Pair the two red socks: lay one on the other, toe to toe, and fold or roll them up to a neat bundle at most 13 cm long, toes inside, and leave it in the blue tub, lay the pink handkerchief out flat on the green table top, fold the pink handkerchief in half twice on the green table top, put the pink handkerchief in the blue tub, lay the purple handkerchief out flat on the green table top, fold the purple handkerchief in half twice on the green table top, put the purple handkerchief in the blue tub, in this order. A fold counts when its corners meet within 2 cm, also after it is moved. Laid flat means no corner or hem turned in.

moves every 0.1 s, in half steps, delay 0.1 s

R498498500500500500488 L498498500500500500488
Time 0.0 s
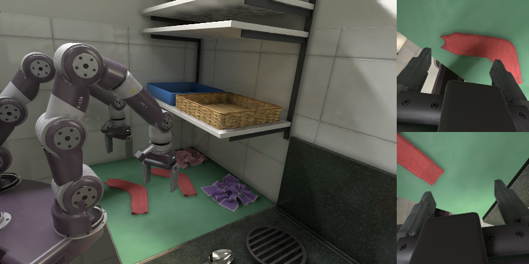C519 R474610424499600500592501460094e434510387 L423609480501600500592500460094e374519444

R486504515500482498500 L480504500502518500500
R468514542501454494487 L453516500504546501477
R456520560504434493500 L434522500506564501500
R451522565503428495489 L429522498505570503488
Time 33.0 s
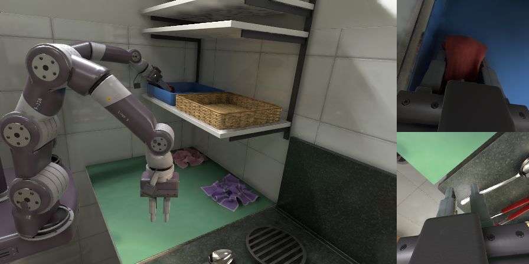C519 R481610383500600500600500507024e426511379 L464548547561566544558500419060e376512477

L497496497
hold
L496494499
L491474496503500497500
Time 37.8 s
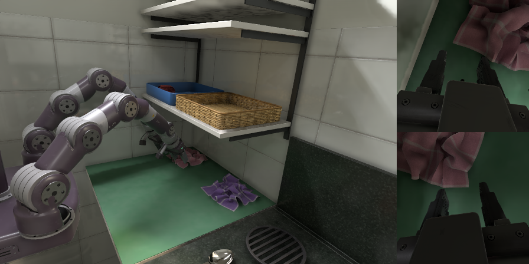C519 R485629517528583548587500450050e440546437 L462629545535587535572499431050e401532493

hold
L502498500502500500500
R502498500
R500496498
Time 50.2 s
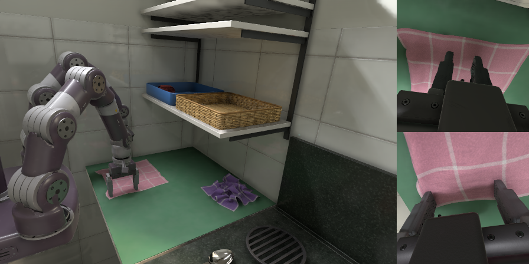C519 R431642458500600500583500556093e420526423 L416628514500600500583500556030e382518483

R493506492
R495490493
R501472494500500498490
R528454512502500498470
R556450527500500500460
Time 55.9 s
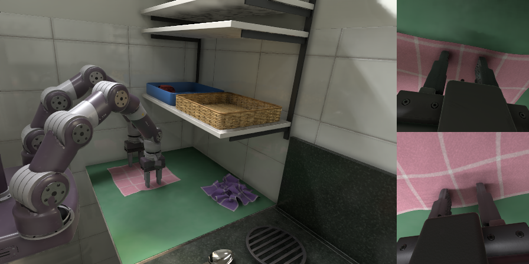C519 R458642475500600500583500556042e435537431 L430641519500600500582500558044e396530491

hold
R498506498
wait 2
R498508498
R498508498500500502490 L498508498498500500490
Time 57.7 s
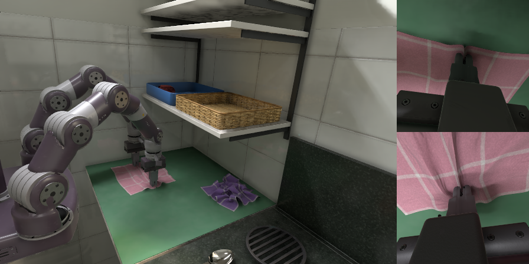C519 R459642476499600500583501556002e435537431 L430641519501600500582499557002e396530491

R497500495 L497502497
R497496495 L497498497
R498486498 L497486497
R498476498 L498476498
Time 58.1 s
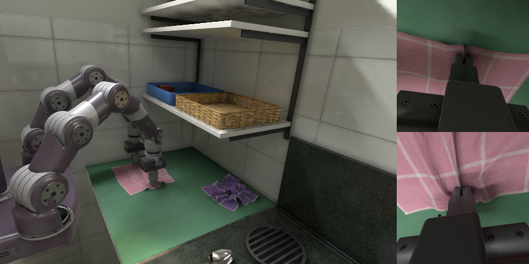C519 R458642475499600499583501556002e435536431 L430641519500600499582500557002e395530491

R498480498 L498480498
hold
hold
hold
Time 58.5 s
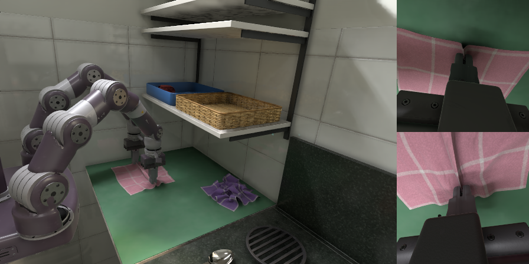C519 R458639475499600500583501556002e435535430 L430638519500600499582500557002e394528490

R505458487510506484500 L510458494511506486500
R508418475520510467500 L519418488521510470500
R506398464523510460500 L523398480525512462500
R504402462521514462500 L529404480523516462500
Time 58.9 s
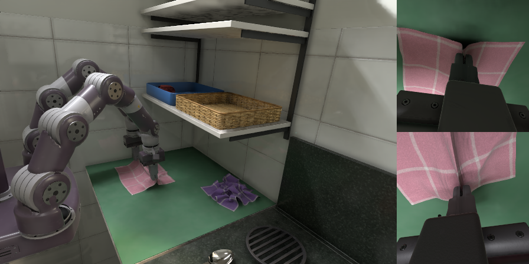C519 R460628473514599508584484552002e426523419 L433627518514599509583483553002e384519481

R503418460516526467500 L549420480516528467500
R499436457510542472500 L564436479510542474500
R495446450508552475500 L577446476508552475500
R490454444505554477500 L583454469506554475500
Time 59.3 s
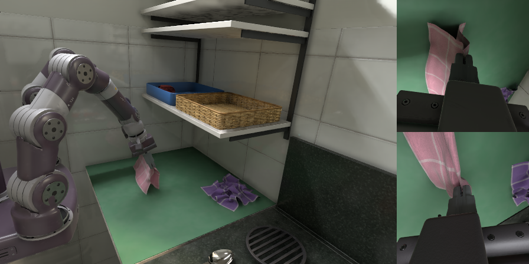C519 R460612464539591513586459529002e416515405 L443611513539591512586459530002e378515475

R492466445503550476500 L582466463503548476500
R499480449503542478500 L577478458503542478500
R505492450500536480500 L572490454501538478500
R504502456500532484500 L559502456498532481500
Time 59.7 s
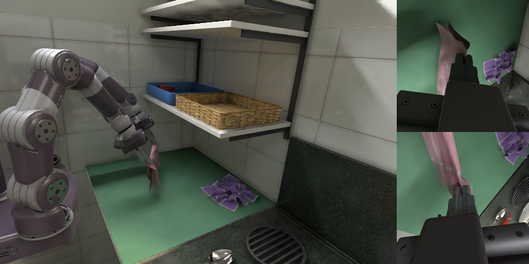C519 R459606452556583500583444499002e412514401 L460605506555584500584445499002e382518475

R484526472500522500500 L523524470498520498500
R461550489500510518500e505504526 L480548487501510515500e513510505
R444564502502502529500e504502519 L451562499504504528500e520506513
R435568508505500534500e507508526 L439564507505502534500e515502507
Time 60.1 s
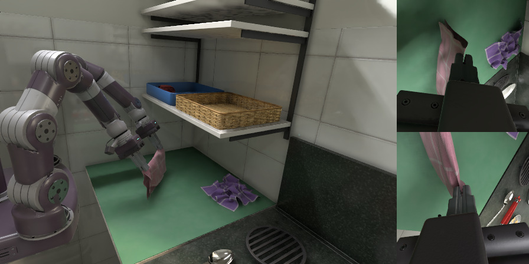C519 R454613448552585493584448488002e413516405 L462612501552585493584447489002e386520477

R430568509506500536500 L433566508504500536500
R430568509506500538500 L431566507506500536500
R430564509505500540500 L429564507506500538500
R428562509505500540500 L431560507506500538500
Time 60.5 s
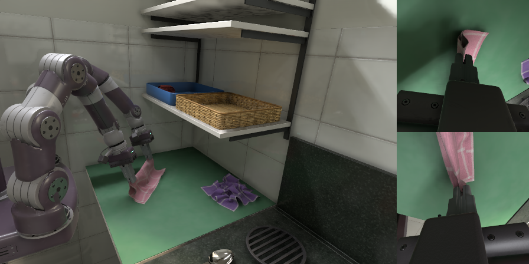C519 R440627450529596496595471486002e414518411 L448626503529596496595471487002e390523480

R430556509506498538500 L431554507506500538500
R432550510506498536500 L433548508506500536500
R439536509507500526500 L439534507505500524500
R445522508505500515514 L446522504501500513514
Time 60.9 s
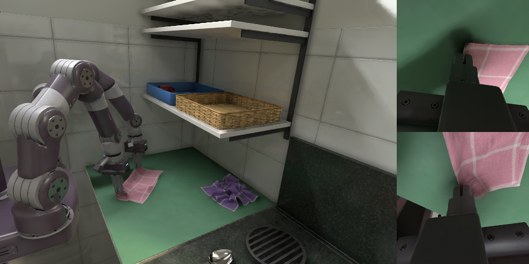C519 R426639452504600498599496486002e415522417 L434637505504600499599496486002e395526483

R458510505 L459510501
R473502502502498502516 L473502502502500502516
R481496502 L484496500
R481494502 L484494500
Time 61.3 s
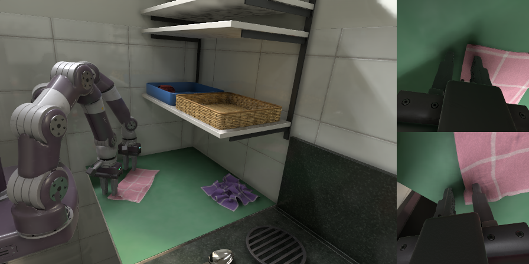C519 R419641453500600500599500486032e413523419 L427640506500600500599500486032e393526483

R472492504 L473492502
R464488504 L462486504
R469472503 L467472501
R484458500500500500497 L480458500500504500497
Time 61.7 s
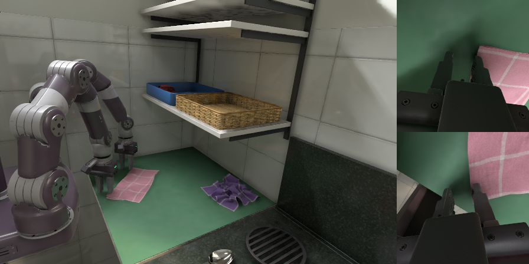C519 R413639454500600500599500486032e409521417 L421637507500600500599500486032e388523482

R504462501500492500500 L491462494500528500500
R520476502500482502500 L496476491500552500500
R532488505500476502500 L496488489500568502500
R536494506500476500500 L494492489500576500500
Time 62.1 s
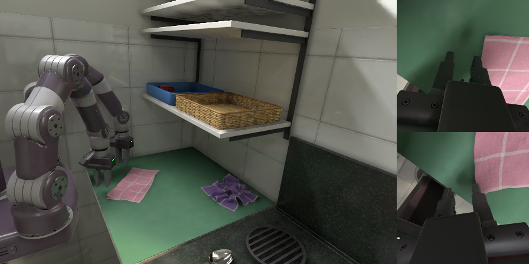C519 R415632454500600500600500495029e411519414 L419631506501600500592500462029e384519480

R536494506500474498500 L493494486500578500500
R534494505500474498500 L493494486500578500500
R534494503500474500500 L495494487500578500500
R536496504500474500500 L495494487498580500500
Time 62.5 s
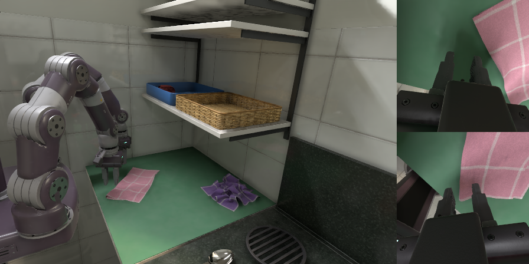C519 R422631456500600500599500514029e414519414 L417630503500600500557500418029e382518478

R536496506500474498500 L495494487498580500500
R534494505500474498497 L494494489500578500500
R534492505500474498497 L493494486500578500500
R534494505500474498500 L493494486500578500497
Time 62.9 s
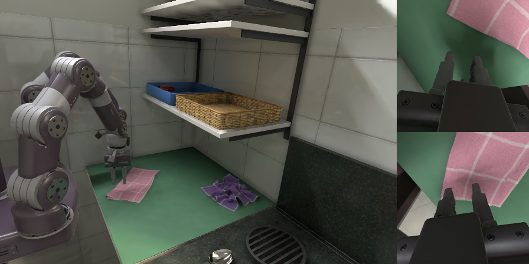C519 R430630458500600500594500533026e418520415 L416629501500600500502500400029e381517476

R534496503498474500500 L493494486500578500497
R536496506500476500500 L495494487500578500500
R533494509500476498500 L498494483500580500500
R532494513500472498500 L498494479500572500500
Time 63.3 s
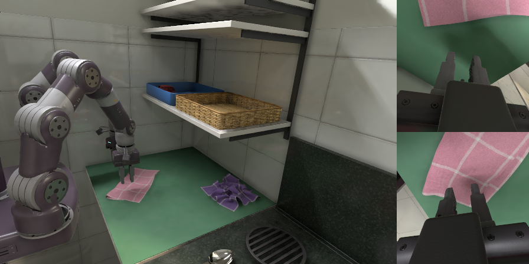C519 R437629459499600500587501550026e421521416 L415628498500600500447500415026e379516474

R533494520500458500500 L500494471500532500500
R535494526500444500500 L504494462500488500500
R537496537500432498500 L510496453500452500500
R535496545500426498497 L517496444500432500500
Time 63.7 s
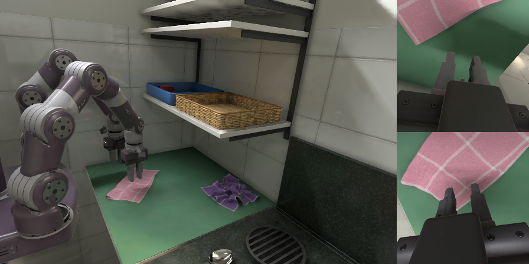C519 R444628465499600500565501576026e425523420 L416627492500600500436500423026e379515470

R534496549500422498500 L519496441500422500500
R531496546500426498500 L517496442500424500500
R518498529500454500500 L510496463498452500500
R506498510502482500500 L503498484498480500500
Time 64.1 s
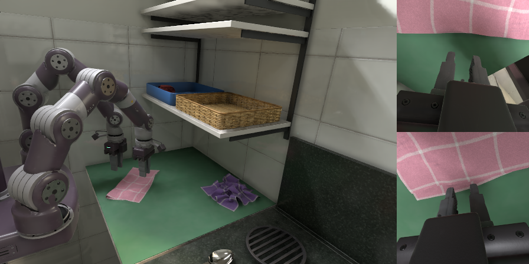C519 R451628475500600499517501599023e429528426 L420627480500600501482501402026e379515466

hold
R498498498 L498498498
hold
hold
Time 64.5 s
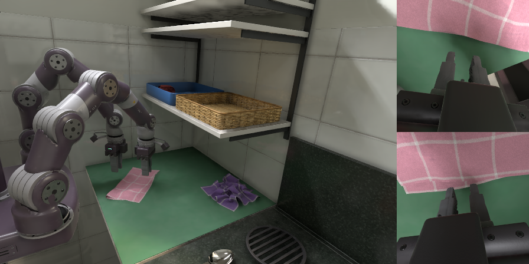C519 R452628475500600500514500599023e429528425 L420627479500600500486500401026e380515466

hold
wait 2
R497496497
L498498498
hold
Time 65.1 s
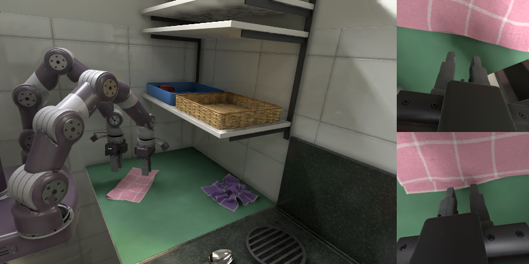C519 R451628475500600500514500599023e428528425 L420627479500600500486500401026e380515466

hold
L498498500
R498504498500502500540
R488536497498514500540
R479566495498526500540
R480566496500522500521
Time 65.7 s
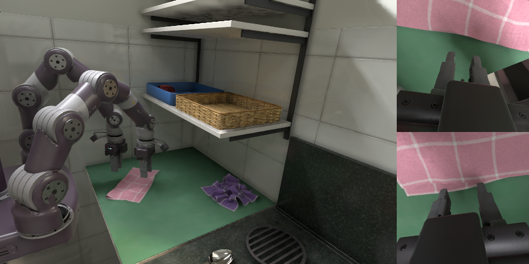C519 R450633475500600499520501598068e429531428 L420627479500600500486500401026e379515466

R490546498500510500500
R497528497
R500516498500496500500
R507508497500476500500
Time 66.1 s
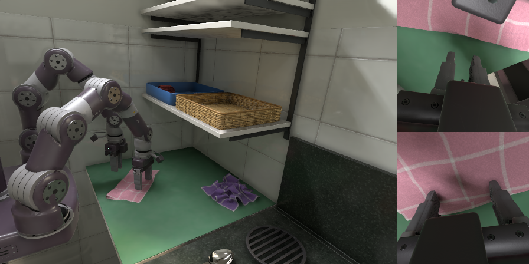C519 R448642475500600499527501596080e429535431 L420627480500600500486500401026e379515466

R511504496500460500500
R509488496498468500500
R503466497498486502490
R504432501500504500490
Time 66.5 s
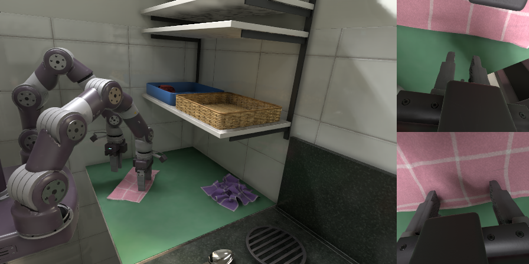C519 R450640474500600499508501600075e430533430 L420627480500600500486500401026e379515466

R508416502502514500460
R506440501502510500460
R502476500500504500460
R500496500500500500490
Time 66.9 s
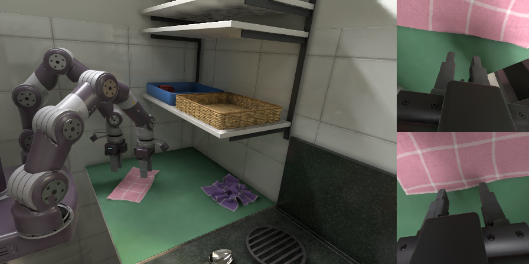C519 R451628475500600500514500599030e428528425 L420627479500600500486500401026e379515466

R500500500500500500500
hold
R498498498
hold
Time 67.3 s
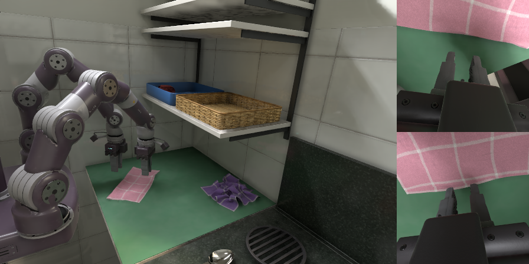C519 R451628475500600500514500599024e428528425 L420627480500600500486500401026e379515466

hold
hold
R499538496500504500519 L527532490500500490517
R500574492498506500520 L551564485498500481519
R501572494 L541564489497500485500
